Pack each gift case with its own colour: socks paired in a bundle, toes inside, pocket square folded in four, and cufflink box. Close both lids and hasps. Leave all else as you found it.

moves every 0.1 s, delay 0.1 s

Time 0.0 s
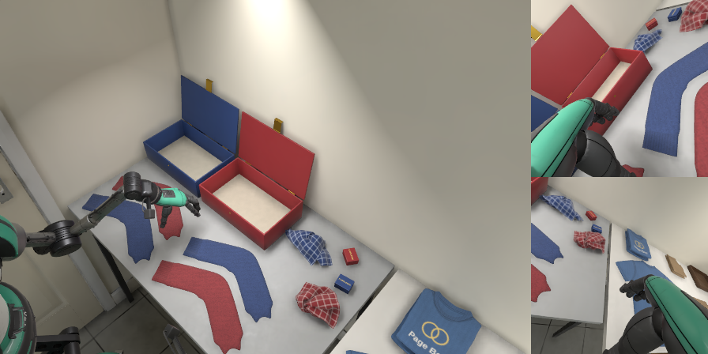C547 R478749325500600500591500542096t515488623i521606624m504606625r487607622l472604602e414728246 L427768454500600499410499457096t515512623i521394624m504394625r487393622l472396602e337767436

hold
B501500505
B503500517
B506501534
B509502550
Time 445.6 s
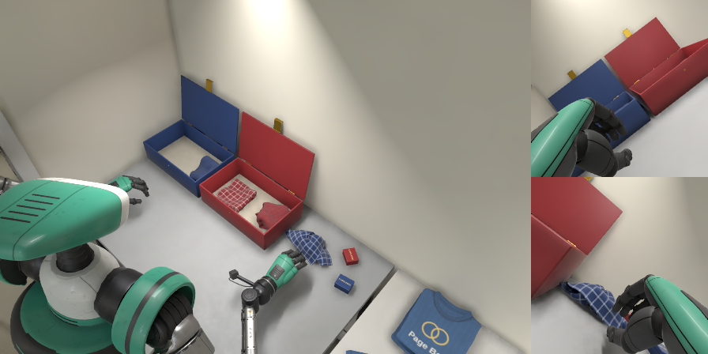C547 R520791429549569554545427551019t515531624i521564625m505566625r488564622l472566610e485758307 L386777486545585528433553448020t515471624i521436626m504435625r487435622l472434609e286698436

R511498494499495501500t501510497i500494498m500497499
R512498492498494502500t499500500i500499500m499500500
R513498493498493502500t500503499i500498499m500499499
R514498493498492502500t499495502i500502501m500500501
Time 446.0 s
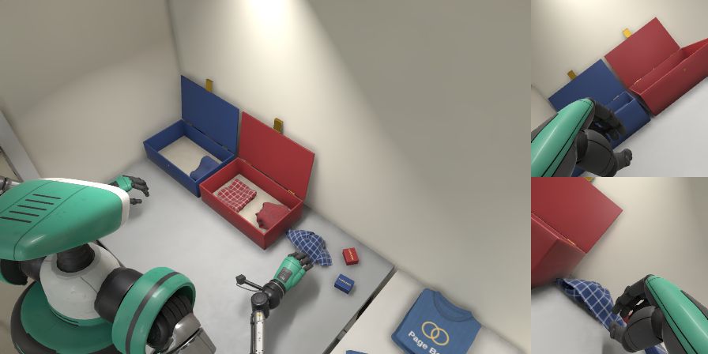C547 R524791426543571556543429556013t515535623i521562625m504564625r488563622l472566610e489752304 L386777486545585528433553448020t515471624i521436626m504435625r487435622l472434609e286698436

R515498494498492501500m500498501
R516498494498492501500e508483495
R516499495498491501500t500499500m500499500e505488497
R517499497498490502500e502494498
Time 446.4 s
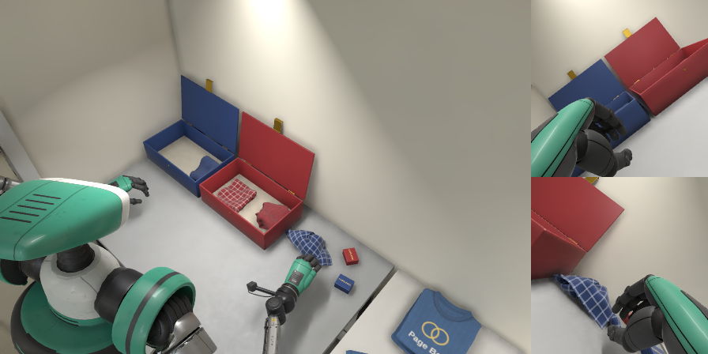C547 R530790424535573559537432563016t514531625i521563625m504563626r488563622l472566610e492745301 L386777486545585528433553448020t515471624i521436626m504435625r487435622l472434609e286698436

R517498498498491501500e497502499
R516499498498491501500e494509500
R516499499498490501500
R517501500498489501500
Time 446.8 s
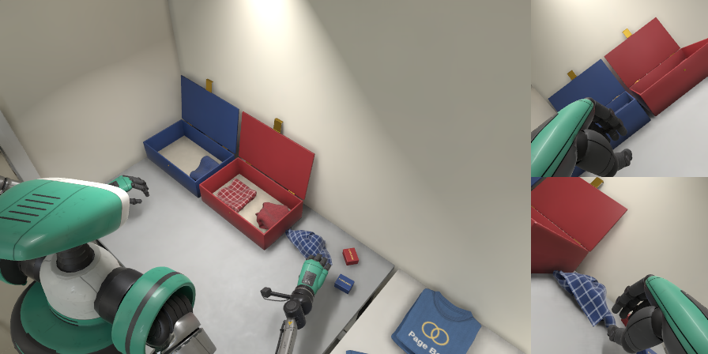C547 R536790423526576560530434570016t515531624i521563625m504563626r488563622l472566610e492745301 L386777486545585528433553448020t515471624i521436626m504435625r487435622l472434609e286698436

R517501502498489500500
R516503503499489500500
R515503505499490501500
R513503505499492501500
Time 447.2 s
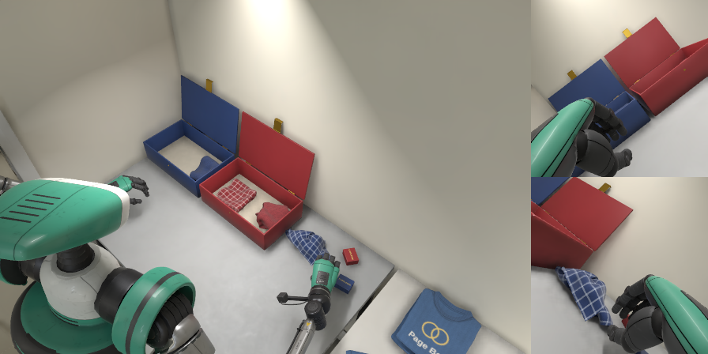C547 R542791424516577562519436575016t515531624i521563625m504563626r488563622l472566610e489753305 L386776486545585528433553448020t515471624i521436626m504435625r487435622l472434609e286698436

R511503505499494500500
R507505504
R504505504500498500500
R502506504
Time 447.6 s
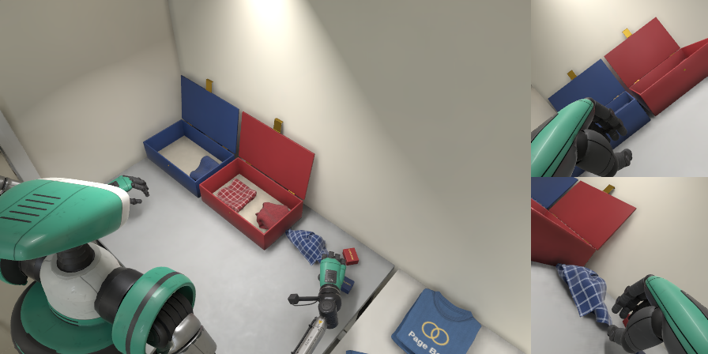C547 R546793426511578562514437577016t515531624i521563625m504563626r488563622l472566610e490757311 L386777486545585528433553448020t515471624i521436626m504435625r487435622l472434609e286698436

R500506503
hold
R500501500
hold
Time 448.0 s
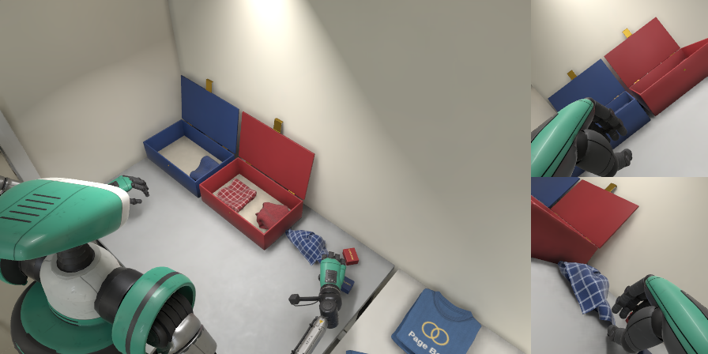C547 R546795427510578562513437577016t515531624i521563625m504563626r488563622l472566610e490758313 L386777486545585528433553448020t515471624i521436626m504435625r487435622l472434609e286698436

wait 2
R500501500
hold
R500502500
R500502500
R500503500
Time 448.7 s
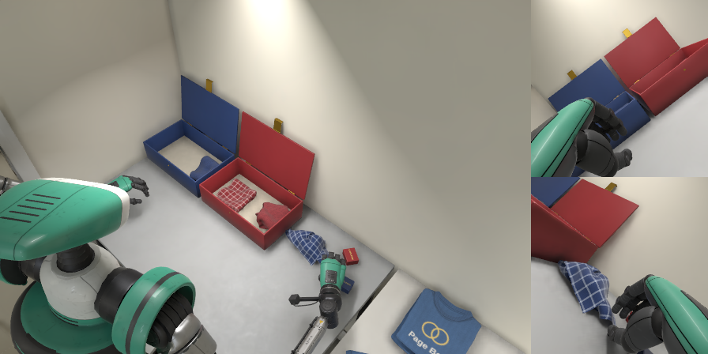C547 R546795427510578562513437577016t515531624i521563625m504563626r488563622l472566610e490759314 L386777486545585528433553448020t515471624i521436626m504435625r487435622l472434609e286698436

R500502500
R500502500
R500502500
hold
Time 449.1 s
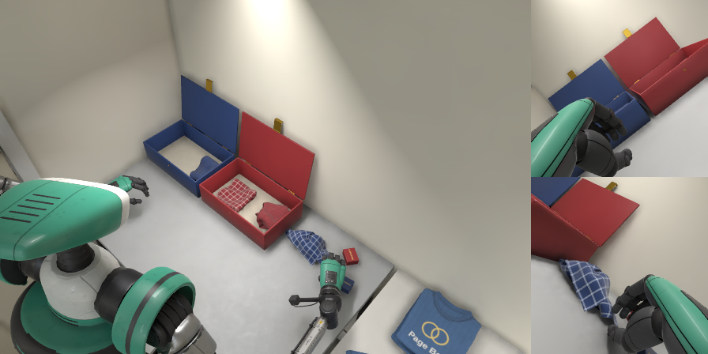C547 R546796427510578562513437577016t515532624i521563625m504563626r488563622l472566610e490759314 L386777486545585528433553448020t515471624i521436626m504435625r487435622l472434609e286698436

R500499500
Rt501498501
hold
Rt500498500
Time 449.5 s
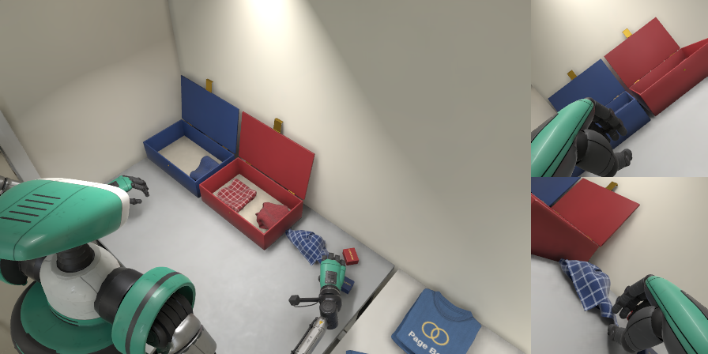C547 R546796427510578562513437577016t515532624i521563625m504563626r488563622l472566610e490759314 L386777486545585528433553448020t515471624i521436626m504435625r487435622l472434609e286698436

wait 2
R500500502
R500500503
R500500505
R500499506
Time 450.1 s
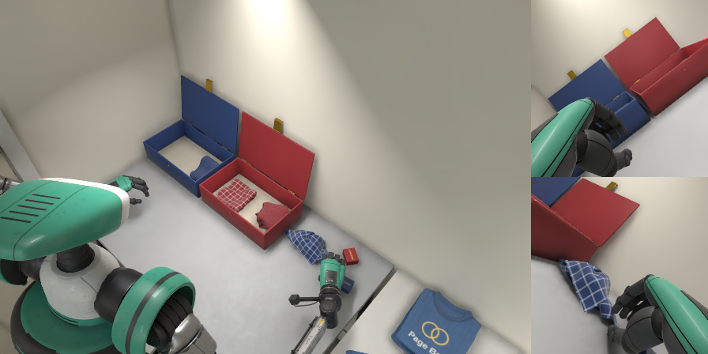C547 R546796427510578562513437577017t515531624i521563625m504563626r488563622l472566610e490759314 L386776486545585528433553448020t515471624i521436626m504435625r487435622l472434609e286698436

R500499506
R500500506
R500500506t500501500
R500499506
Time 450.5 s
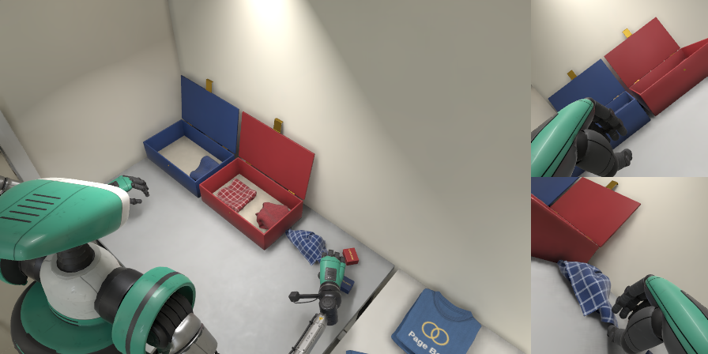C547 R546796430510578562513437577017t515530624i521563625m504563626r488563622l472566610e491759316 L386777486545585528433553448020t515471624i521436626m504435625r487435622l472434609e286698436

R500499506
R500499505
R500498505
R500498504
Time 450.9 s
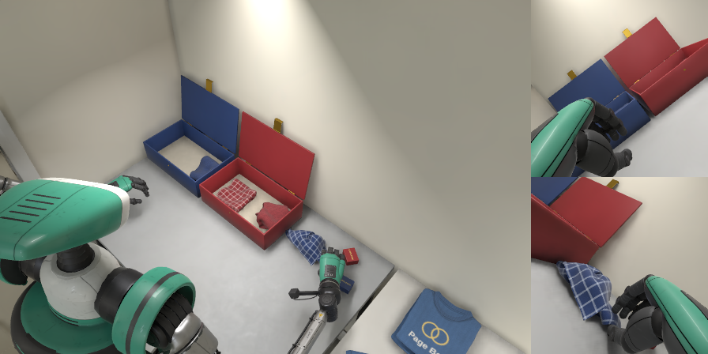C547 R546796432510578562513437577016t515531624i521563625m504563626r488563622l472566610e492759318 L386777486545585528433553448020t515471624i521436626m504435625r487435622l472434609e286698436

R499498504
R500499503
R500499502
hold
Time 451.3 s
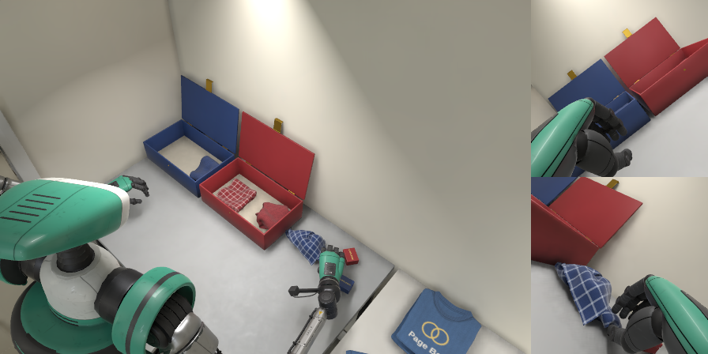C547 R546796434510578562513437577016t515531624i521563625m504563626r488563622l472566610e493759318 L386777486545585528433553448020t515471624i521436626m504435625r487435622l472434609e286698436

hold
R500499499501500500500
R500499499502500499500
R499499499503500499500
R499498499504500499500
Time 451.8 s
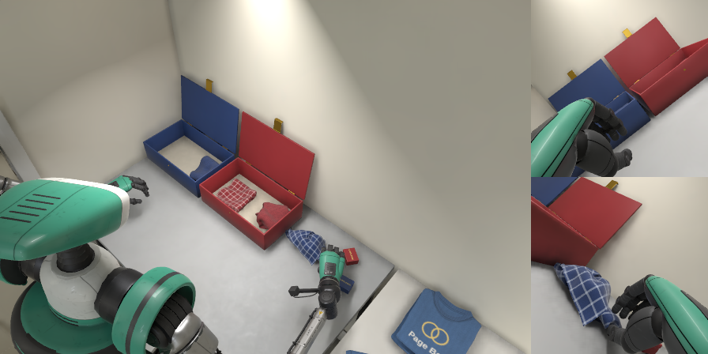C547 R546795434511577563513436576016t515531624i521563625m504563626r488563622l472566610e492760319 L386777486545585528433553448020t515471624i521436626m504435625r487435622l472434609e286698436

R500497499505500499500
R500497499506500499500
R500497499506500499500
R499496499507500499500
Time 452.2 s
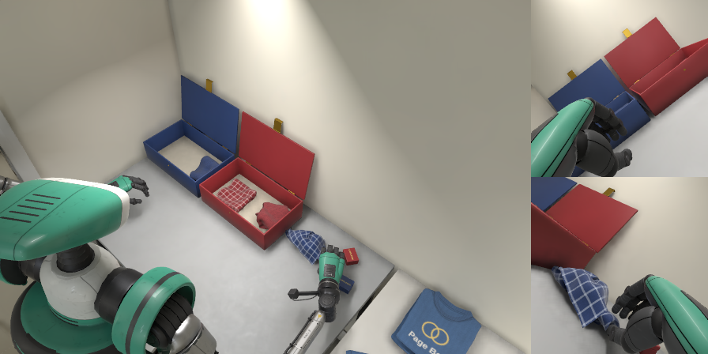C547 R546794433512573568512431572016t515531624i521563625m504563626r488563622l472566610e488764320 L386777486545585528433553448020t515471624i521436626m504435625r487435622l472434609e286698436

R500496500507500499500
R499497500506500499500
R500497500506500499500
R500497500505500499500
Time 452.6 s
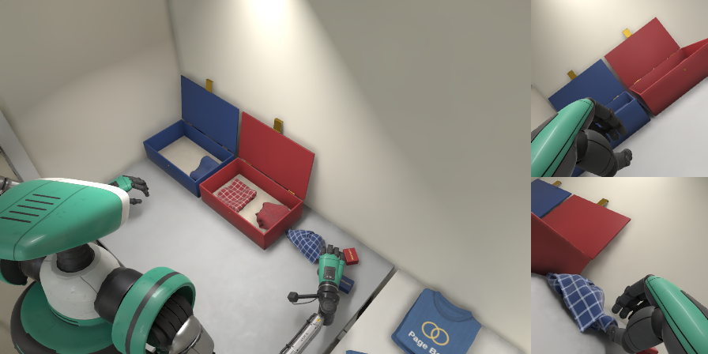C547 R546793434513566574511425565016t515531624i521563625m504563626r488563622l472566610e483769322 L386777486545585528433553448020t515471624i521436626m504435625r487435622l472434609e286698436

R500497500505500499500
R500497501504500500500
hold
R500499500501500500500
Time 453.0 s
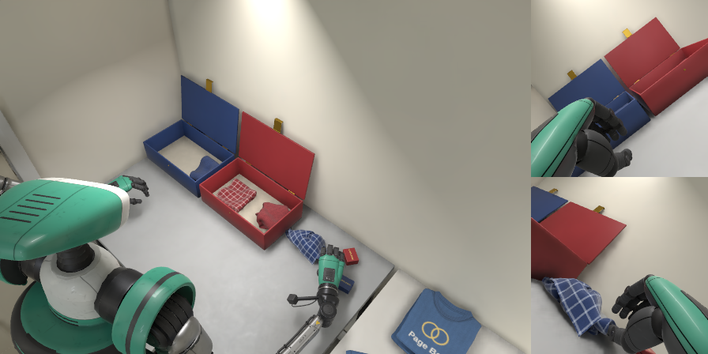C547 R546792434513561578510421560016t515531624i521563625m504563626r488563622l472566610e480772325 L386777486545585528433553448020t515471624i521436626m504435625r487435622l472434609e286698436

hold
hold
hold
R500500502
R500500503
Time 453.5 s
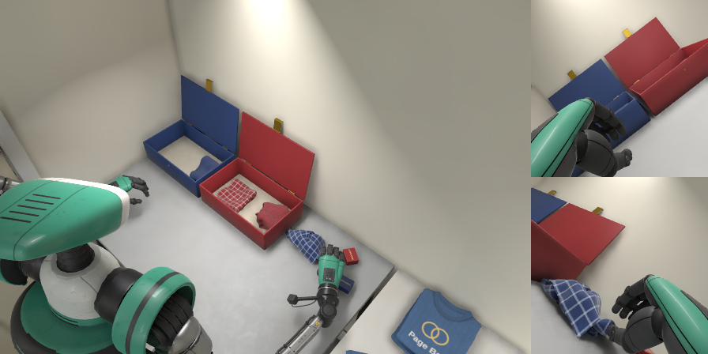C547 R546791434514560579510420559016t515531624i521563625m504563626r488563622l472566610e480772325 L386777486545585528433553448020t515471624i521436626m504435625r487435622l472434609e286698436

R500500504
R500500504
R500500504
R500500504
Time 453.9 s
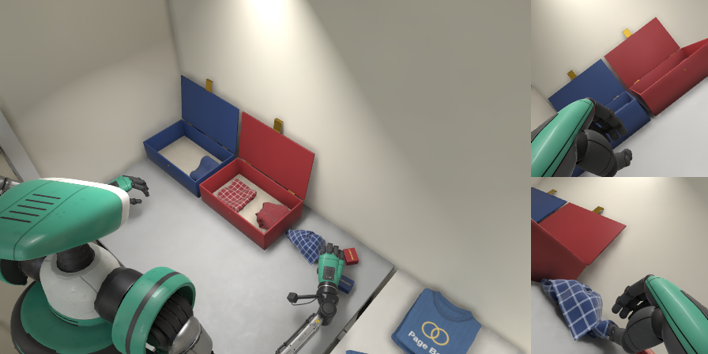C547 R546792435513560579510420559016t515531624i521563625m504563626r488563622l472566610e480772326 L386777486545585528433553448020t515471624i521436626m504435625r487435622l472434609e286698436

hold
hold
hold
R499500500498501500500
R499500501496502501500
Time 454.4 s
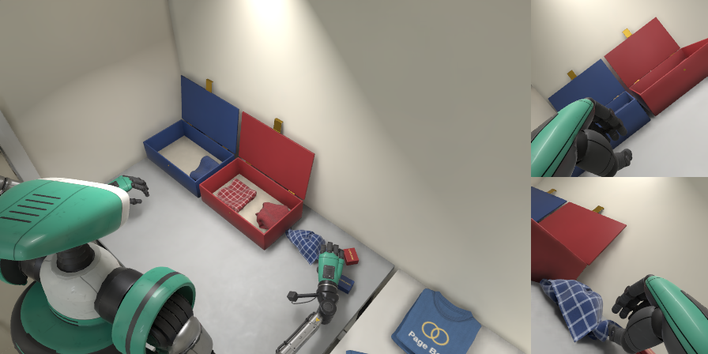C547 R546792436514560579510420559016t515531624i521563625m504563626r488563622l472566610e481772327 L386777486545585528433553448020t515471624i521436626m504435625r487435622l472434609e286698436

R500500501493503501500
R501499501492504501500
R501499501491504502500
R501499502490505503500
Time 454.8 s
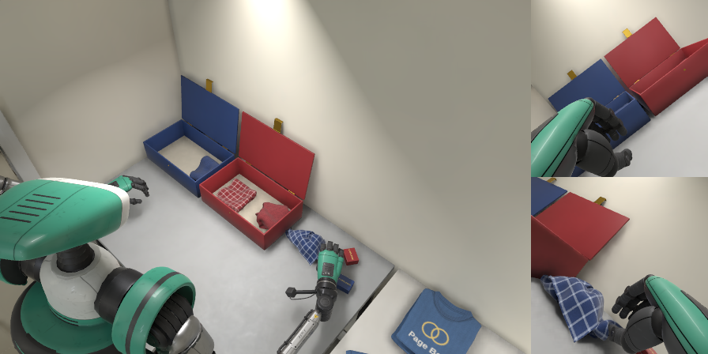C547 R546792436516567573513425565016t515531624i521563625m504563626r488563622l472566610e484768323 L386777486545585528433553448020t515471624i521436626m504435625r487435622l472434609e286698436

R501499502489505503500
R500499502489505503500
R499499503489505503500
R499499504490505503500
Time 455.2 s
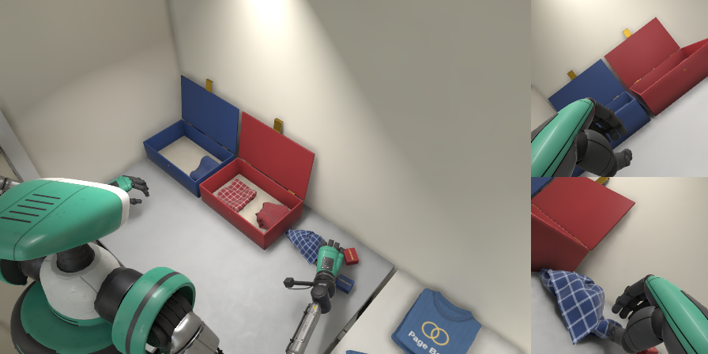C547 R546792437517577562521436574016t515531624i521563625m504563626r488563622l472566610e497753317 L386777486545585528433553448020t515471624i521436626m504435625r487435622l472434609e286698436

R501499502491505502500
R503500499491505502500
R503500497491504503500
R503501498491504503500
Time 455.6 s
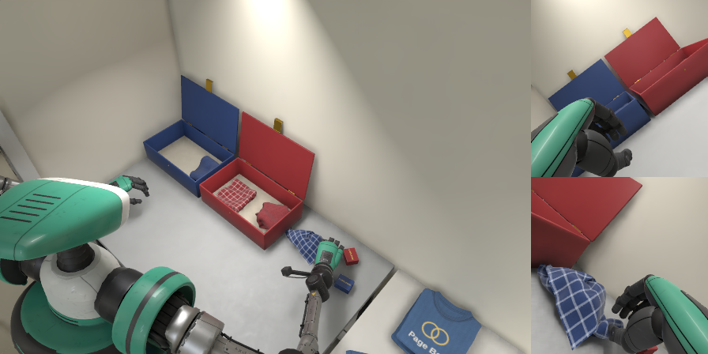C547 R547792438518584550528446579016t515531624i521563625m504563626r488563622l472566610e511729321 L386777486545585528433553448020t515471624i521436626m504435625r487435622l472434609e286698436

R501501499492504503500
R500501500493503503500
R500501500494502502500
hold
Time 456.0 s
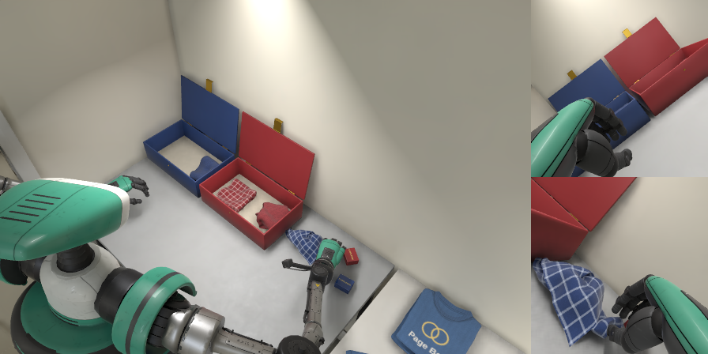C547 R548792437517590540535456583016t515531624i521563625m504563626r488563622l472566610e513722324 L387777486545585528433553448020t515471624i521436626m504435625r487435622l472434609e286698436

R499500500
R499500500500500501500
hold
hold
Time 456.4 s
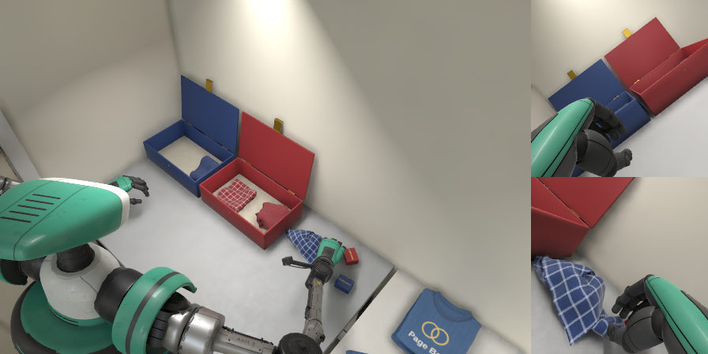C547 R548792437517591537536459584016t515531624i521563625m504563626r488563622l472566610e513722325 L386777486545585528433553448020t515471624i521436626m504435625r487435622l472434609e286698436

hold
R499500499
R499501498499500500500
R499502498498499500500
R500503498498498501500
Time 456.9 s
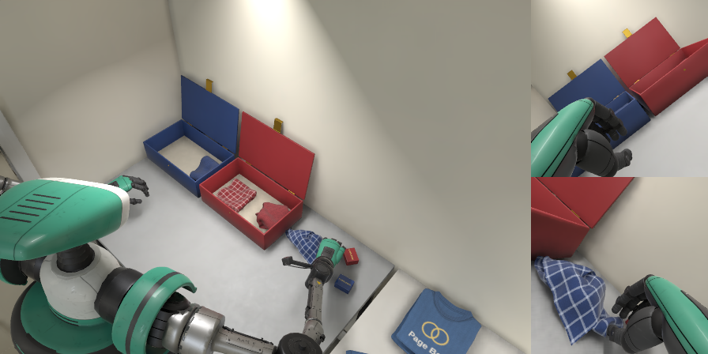C547 R547793437516592537537460584016t515531624i521563625m504563626r488563622l472566610e513722325 L386777486545585528433553448020t515471624i521436626m504435625r487435622l472434609e286698436

R500504498497498501500
R500504498497498501500
R499504498497498501500
R500504498497498501500
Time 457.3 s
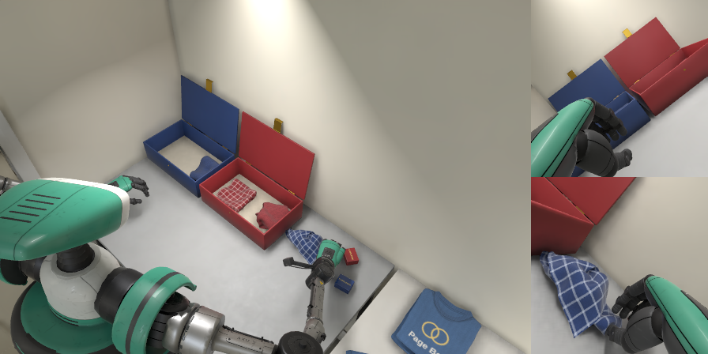C547 R547794436514593534535463586016t515531624i521563625m504563626r488563622l472566610e514721326 L386777486545585528433553448020t515471624i521436626m504435625r487435622l472434609e286698436

R500503499497498501500
R500502500497498501500
R499502500498498501500
R500502500498499501500
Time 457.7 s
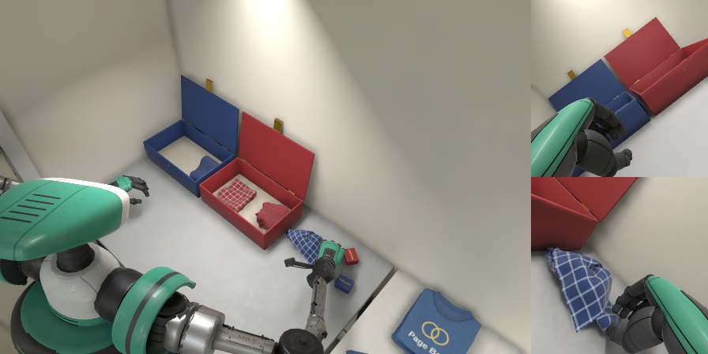C547 R547796436512594531533467589016t515531624i521563625m504563626r488563622l472566610e514720327 L386777486545585528433553448020t515471624i521436626m504435625r487435622l472434609e286698436

R500502500
hold
hold
hold
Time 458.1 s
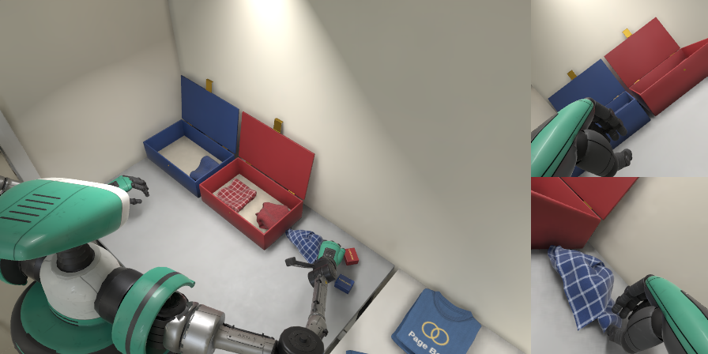C547 R547796436511595529532469589016t515531624i521563625m504563626r488563622l472566610e514720328 L386777486545585528433553448020t515471624i521436626m504435625r487435622l472434609e286698436

R500501500498500501500t500503500i500496500m500496500r500496500l500496500
R500501500496500502500t500504500i500495500m500494500r500495500l500494500
R501501501494499502500t500504500i500494500m500494500r500495500l500494500
R500501501494499502500t500504500i500494500m500494500r500495500l500494500
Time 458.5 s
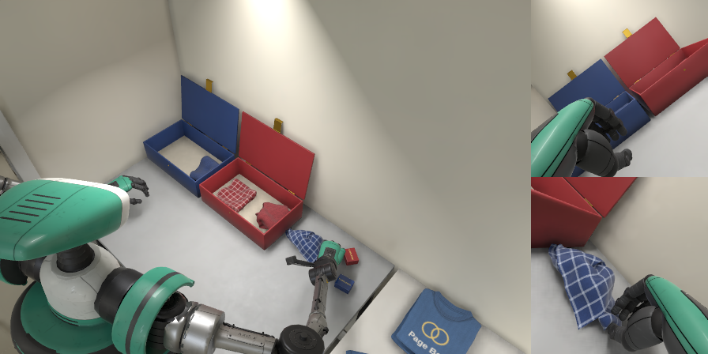C547 R547797436509596526533473590009t515534624i521559626m504558626r488559622l472561610e515720329 L386777486545585528433553448020t515471624i521436626m504435625r487435622l472434609e286698436

R500501501494500502500t500504500i500494500m500494500r500495500l500494500
R500501500495500502500t500505500i500493499m500494499r500495500l500494500
Rt500504500i500493499m500494499r500494500l500494499
Rt500505500i500494499m500494500r500494500l501494499
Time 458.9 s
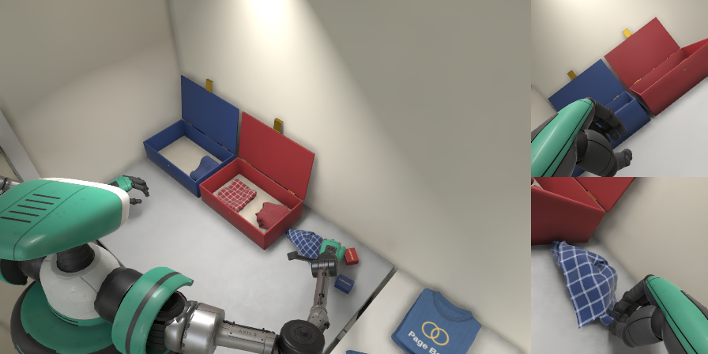C547 R547798436506598518533481592000t515538625i521552626m504551626r488553622l472554610e515719331 L386777486545585528433553448020t515471624i521436626m504435625r487435622l472434609e286698436

Rt500506500m500496500r500495500
R500500500t501507498m500498499
Rt501516494i499490496m500495497
Rt502524490i498485494m501492496
Rt503527489i498484494m501492496
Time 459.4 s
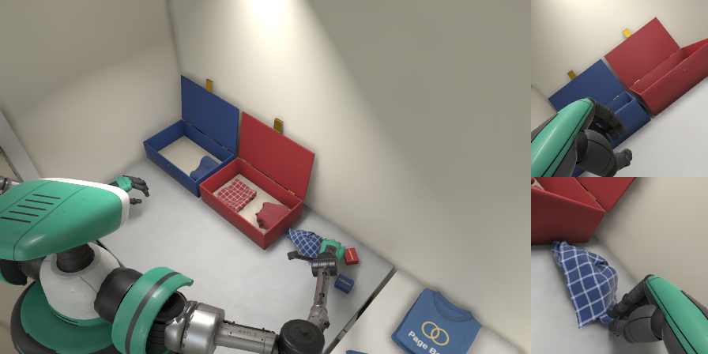C547 R547797436506598518533481592000t515539625i522551626m504549626r488547622l473549609e515719331 L386777486545585528433553448020t515471624i521436626m504435625r487435622l472434609e286698436

Rt503526489
hold
hold
R500497499
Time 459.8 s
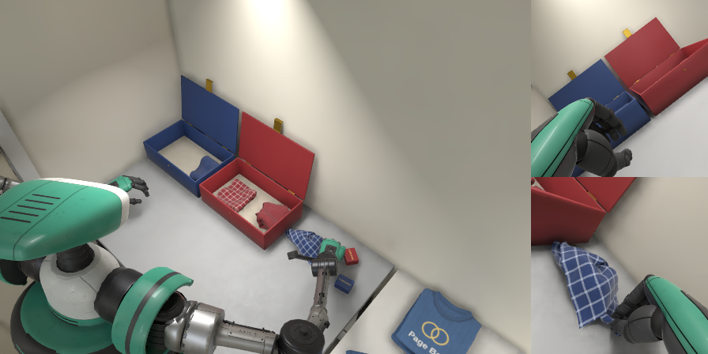C547 R547797436506598518533481592000t513541625i517551626m504548626r488547622l473549609e515719331 L386777486545585528433553448020t515471624i521436626m504435625r487435622l472434609e286698436

R499494497
R497490496
R496487496
R497486495
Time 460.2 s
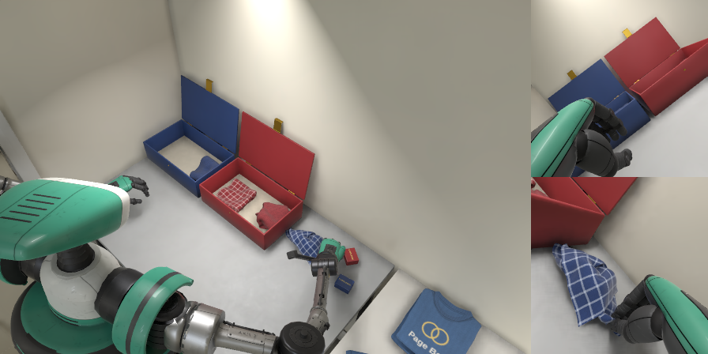C547 R546795435506598518533481592000t513541625i517551626m504548626r488547622l473549609e515718330 L387777486545585528433553448020t515471624i521436626m504435625r487435622l472434609e286698436

R497486495
R497488496
R497490498
R498495499
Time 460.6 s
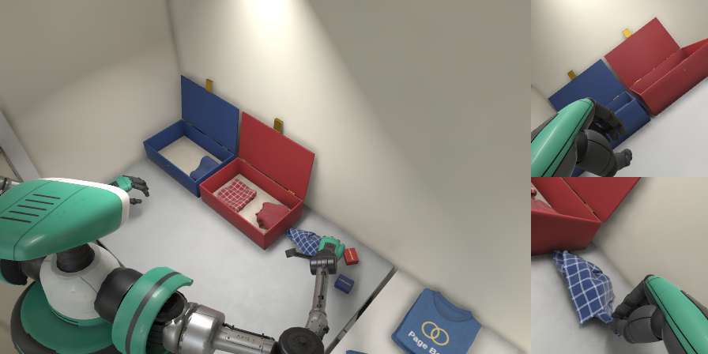C547 R545790433506598518533481592000t513541625i517551626m504548626r488547622l473549609e514717326 L386777486545585528433553448020t515471624i521436626m504435625r487435622l472434609e286698436

hold
hold
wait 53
R499495500
R498491501
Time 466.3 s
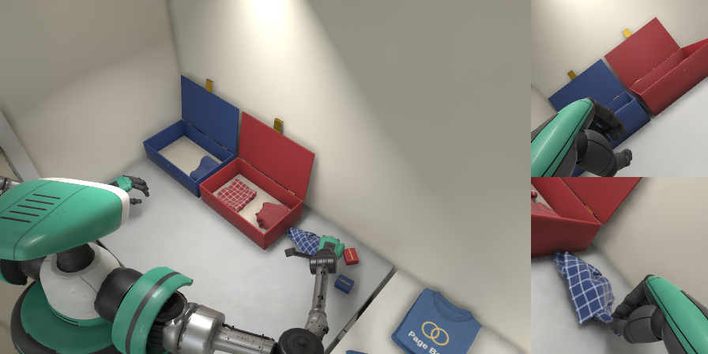C547 R545789433506598518533481592000t513541625i517551626m504548626r488547622l473549609e514716325 L386777486545585528433553448020t515471624i521436626m504435625r487435622l472434609e286698436

R497488502499500500500
R496488502
R496485503
R496484503
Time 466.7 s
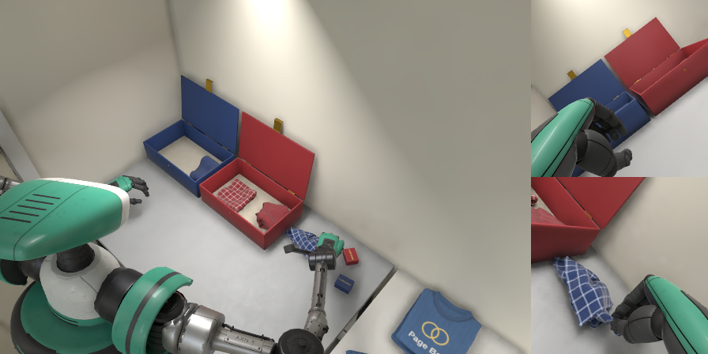C547 R544785433506598517533481593000t513541625i517551626m504548626r488547622l473549609e514716325 L386777486545585528433553448020t515471624i521436626m504435625r487435622l472434609e286698436

R496483503
R495482502
R495480502
R495479503
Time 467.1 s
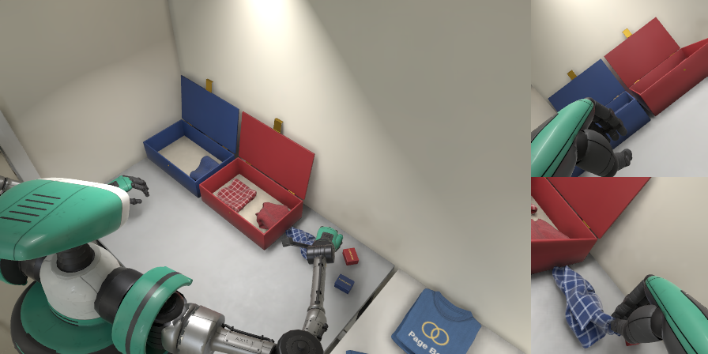C547 R542778435506598517533481593000t513541625i517551626m504548626r488547622l473549609e514715324 L386777486545585528433553448020t515471624i521436626m504435625r487435622l472434609e286698436

R495478503
R494477503
R494476502
R494474502
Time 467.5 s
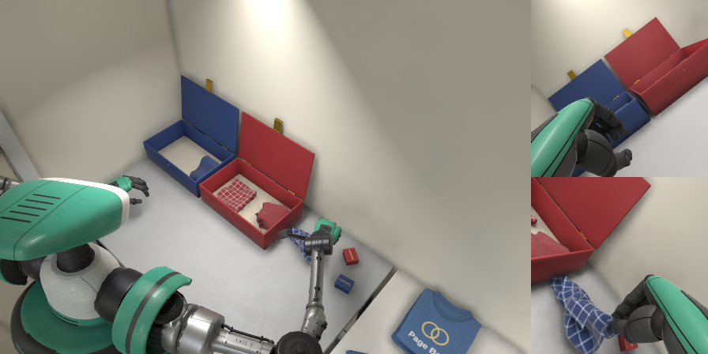C547 R540770436506598517533481593000t513541625i517551626m504548626r488547622l473549609e513714323 L386777486545585528433553448020t515471624i521436626m504435625r487435622l472434609e286698436

R494474502
R493473502
R493472502501499500500
R493471502
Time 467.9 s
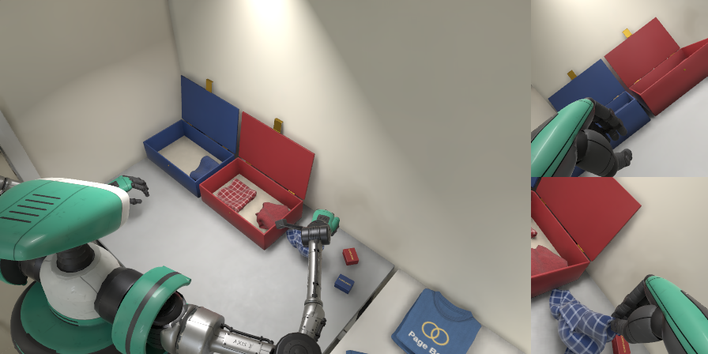C547 R538759437506598518533481593000t513541625i517551626m504548626r488547622l473549609e513712322 L386777486545585528433553448020t515471624i521436626m504435625r487435622l472434609e286698436

R493470501
R493470501500499500500
R492470500500498500500
R492470500
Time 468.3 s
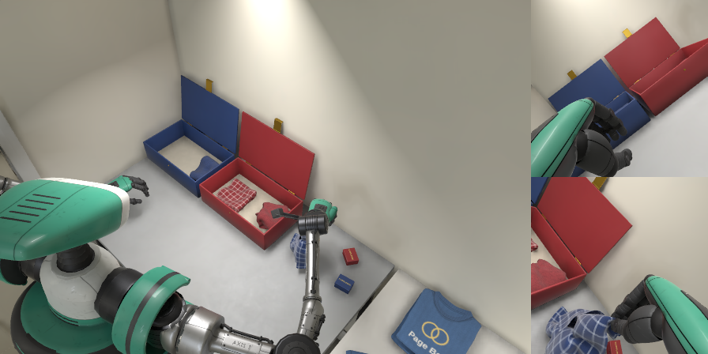C547 R535748437506598519532480593000t513541625i517551626m504548626r488547622l473549609e513711322 L386777486545585528433553448020t515471624i521436626m504435625r487435622l472434609e286698436

R491470499500498500500
R491469498
R490468496500498500500
R489467494
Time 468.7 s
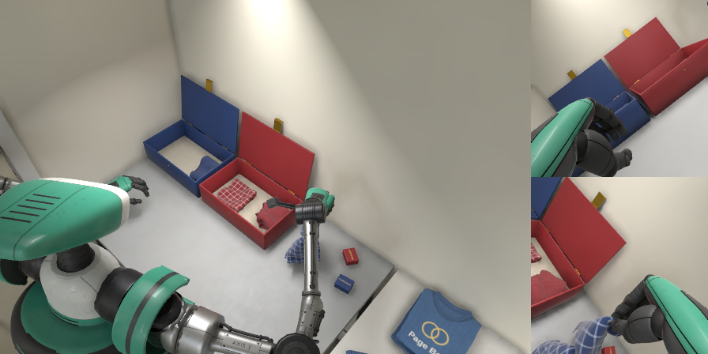C547 R531735437506598519530480593000t513541625i517551626m504548626r488547622l473549609e513710322 L386777486545585528433553448020t515471624i521436626m504435625r487435622l472434609e286698436

R487467492500498500500
R485468490500498500500
R484472489500498500500
R483476489500498500500
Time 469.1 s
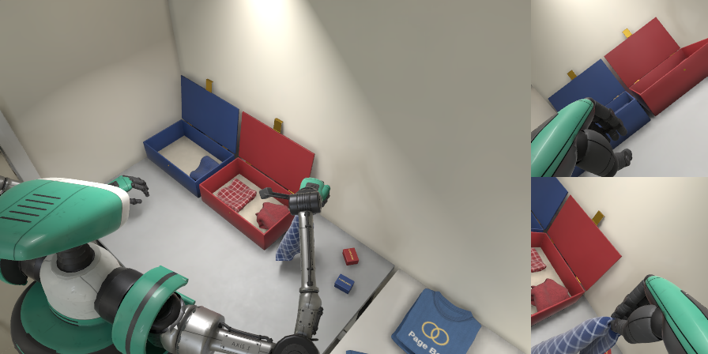C547 R526722434506598519527480594000t513541625i517551626m504548626r488547622l473549609e513709322 L386777486545585528433553448020t515471624i521436626m504435625r487435622l472434609e286698436

R481482490500497500500
R479487491500496500500
R474491491500496500500
R470493492499496500500
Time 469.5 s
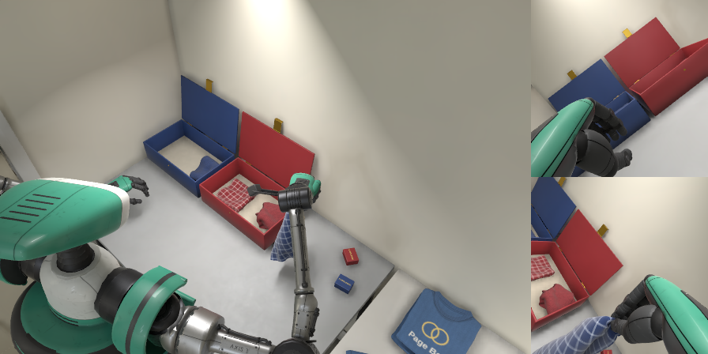C547 R519714430505598520524479595000t513541625i517551626m504548626r488547622l473549609e512708320 L386777486545585528433553448020t515471624i521436626m504435625r487435622l472434609e286698436

R467494493500495500500
R465495495500494501500
R466496498500494501500
R468497502499495500500
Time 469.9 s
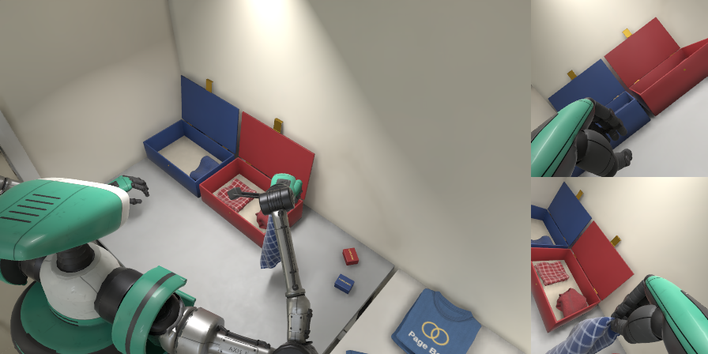C547 R506712427504598520517479596000t513541625i517552626m504548626r488547622l473549609e512708319 L386777486545585528433553448020t515471624i521436626m504435625r487435622l472434609e286698436

R472498506500495500500
R476499509500495500500e504494512 Le500500499
R478499511500496501500
R479499512500496500500
